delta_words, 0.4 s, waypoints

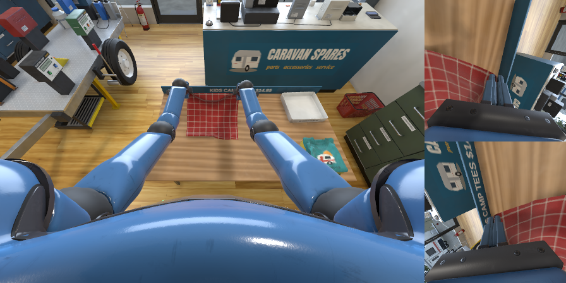R 175 697 730, 0 79 62, 0 62 -79, 2. L -166 684 729, 0 79 61, 0 -61 79, 6. Base. Head 0 62. Camera 873, 0 88 47, 100 0 0

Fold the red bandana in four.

R right 0 close 2 L right 0 close 6 B500500500
